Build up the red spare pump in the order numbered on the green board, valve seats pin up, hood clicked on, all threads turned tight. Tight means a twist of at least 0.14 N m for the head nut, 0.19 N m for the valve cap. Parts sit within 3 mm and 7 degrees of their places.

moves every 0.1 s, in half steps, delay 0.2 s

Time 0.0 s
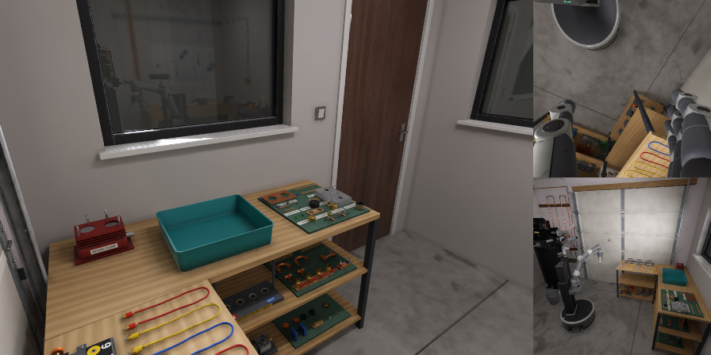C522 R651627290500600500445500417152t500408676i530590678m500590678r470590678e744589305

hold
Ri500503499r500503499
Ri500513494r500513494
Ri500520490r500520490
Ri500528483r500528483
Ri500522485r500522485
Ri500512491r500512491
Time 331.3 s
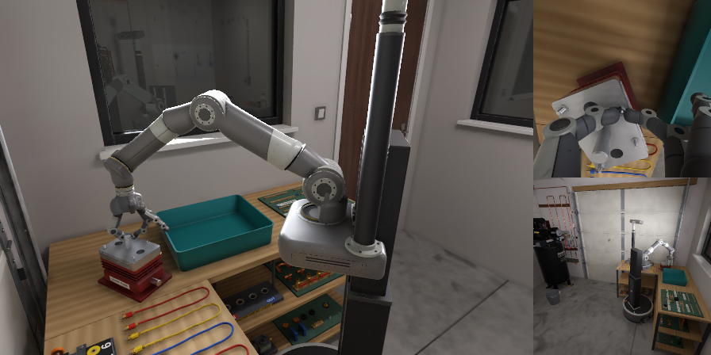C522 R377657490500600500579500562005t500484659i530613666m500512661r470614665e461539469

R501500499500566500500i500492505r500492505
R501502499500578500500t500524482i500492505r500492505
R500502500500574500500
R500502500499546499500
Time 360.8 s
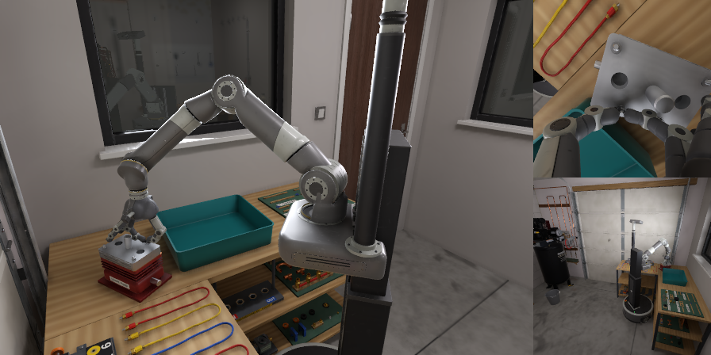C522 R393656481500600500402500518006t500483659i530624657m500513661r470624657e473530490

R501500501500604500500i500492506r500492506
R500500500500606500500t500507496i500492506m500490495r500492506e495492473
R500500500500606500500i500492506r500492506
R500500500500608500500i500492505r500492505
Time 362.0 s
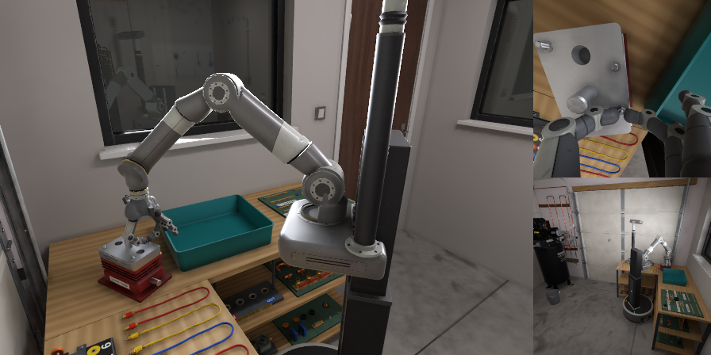C522 R393656482500600500563500578005t500484658i530600674m500512660r470601674e470526471

R500500500500394500500t500497500
R501500501500392500500i500506496m500503500r500506496
R500500500500394500500i500512492r500512492e506506540
R499500499500394500500t500501500i500514490r500514490
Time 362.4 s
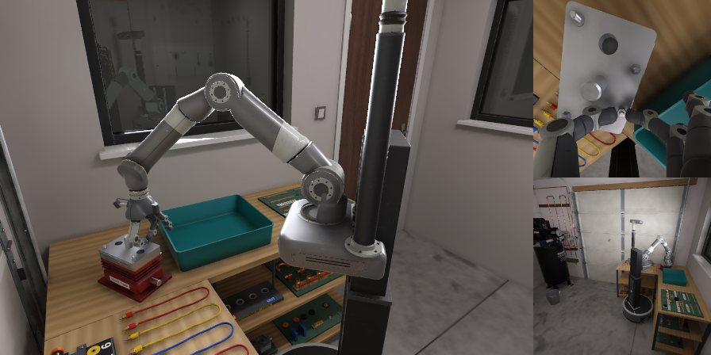C522 R393656482500600500514500599012t500480658i530605671m500515660r470606671e471527476

R499500501500394500500i500512491r500512491
R500500500499394499500t500504500i500509493m500496500r500509493
R501500499499394499500t500505500m500495500
R500500500500398500500t500505500m500495500
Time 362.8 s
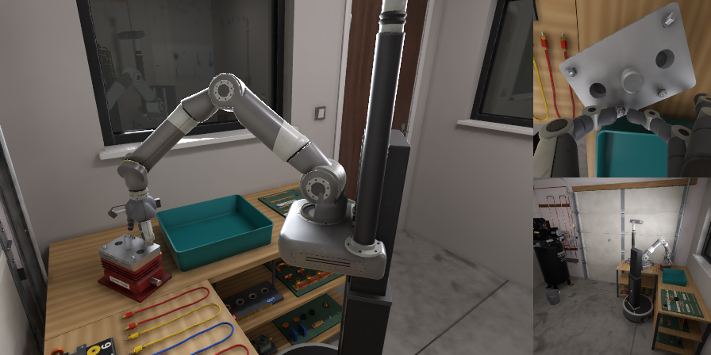C522 R392656482500600500436499577013t500481658i530619661m500517660r470619661e472528484

R500500500500436500500t500499500m500495500
R500500500500482500500t500501499m500498499
R500500500500538500500t500503497i500497502m500495496r500497503e500500497
R500500500500582500500t500503498i500495504m500496497r500495505
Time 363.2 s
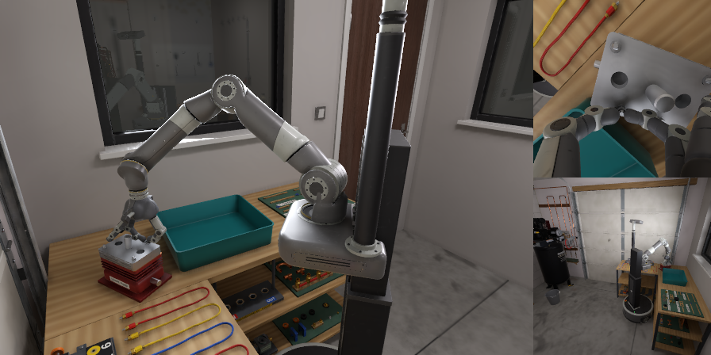C522 R393656482500600500402500518006t500484659i530625657m500513661r470625657e473530489

R500500500500602500500t500504498i500494505m500494497r500493506
R500500500500608500500i500492506m500493497r500493505
R500500500500608500500t500505498i500492506r500495504
R500500500500606500500t500505497i500492506m500492496r500497502
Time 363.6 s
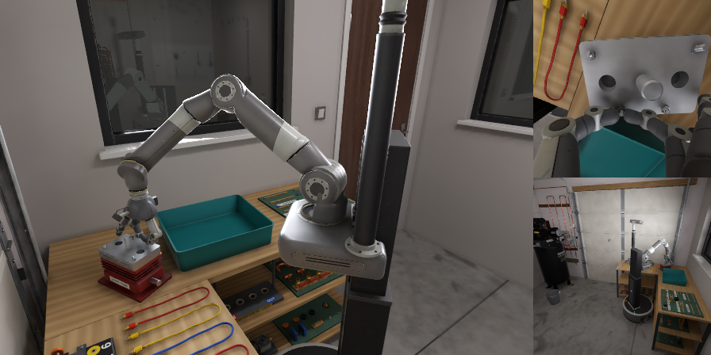C522 R393656482500600500423500564006t500484658i530620661m500512660r470620662e472529486

R500500500501606501500t500506497i500492505m500491496r500499501
R500500500501608501500i500492505m500490495r500498501e496492469
R500500500500608500500i500492505r500499501
R500500500500604500500i500494504m500491496
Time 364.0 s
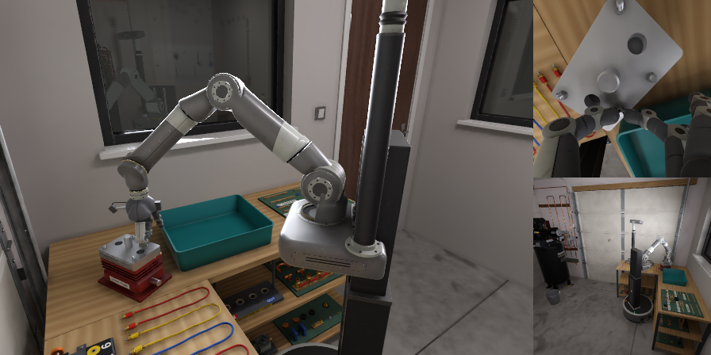C522 R393656482500600500496500600005t500484658i530611668m500512660r470611668e471527478

R500500500501568499500t500502498i500499500m500496498
R500500500501518499500t500499500i500504497m500501500r500503498
R500502500500464500500t500498500m500502500
R499500501500418500500t500496500m500504500
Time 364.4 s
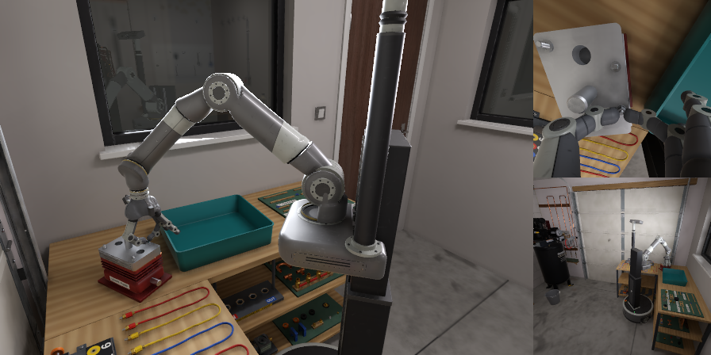C522 R393656482500600500563500578005t500484658i530603673m500512661r470608670e470526471

R500500500500396500500t500497500i500502499
R500500500500392500500i500506496m500503500r500505496e506506543
R500502500500394500500i500510493r500508494
R499500501499394499500i500512492r500506495
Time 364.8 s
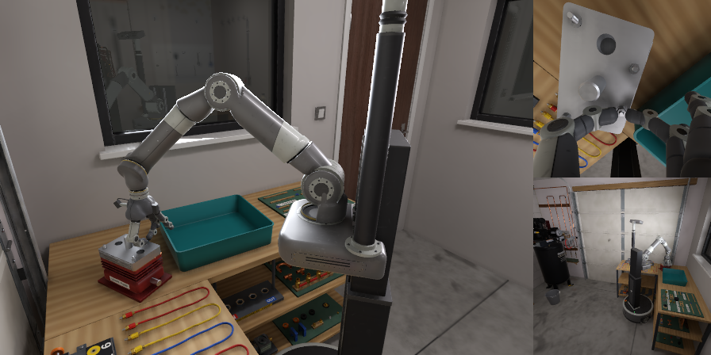C522 R393656482500600500516500599011t500481658i530608669m500515660r470610669e471527475

R499500499499392499500i500510493r500505496
R499500499500392500500t500503500i500508494m500497500r500510491
R500500500500394500500t500506500m500494500r500509492
R500500500500398500500
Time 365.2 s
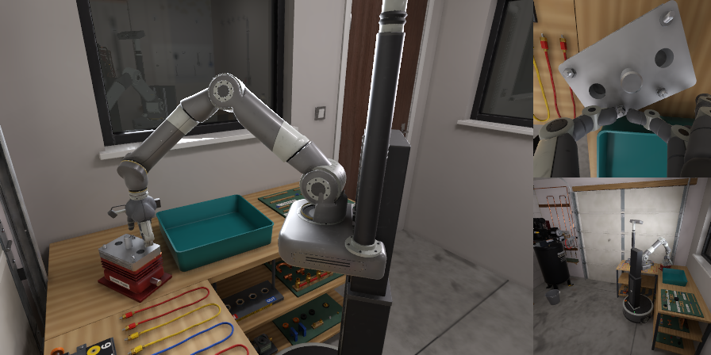C522 R393656482500600500437500578013t500480658i530621660m500517661r470616665e472528484

R500500500500432500500t500501500m500494500e505510527
R499500501500476500500t500501498m500498498
Rt500502497i500498502m500495496r500496503
R500502500499500499500i500495504m500496497r500495505
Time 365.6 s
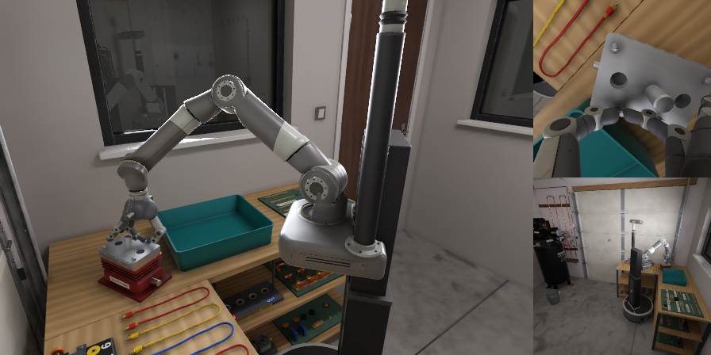C522 R392656482500600501402500518006t500483659i530624657m500513661r470624657e473530490

Rt500505498i500494506m500494498r500494505
Ri500493506m500494497r500492506
R501500499500504500500t500506498i500492506m500493497r500492506
R501500501500536500500t500506497m500492496r500492506
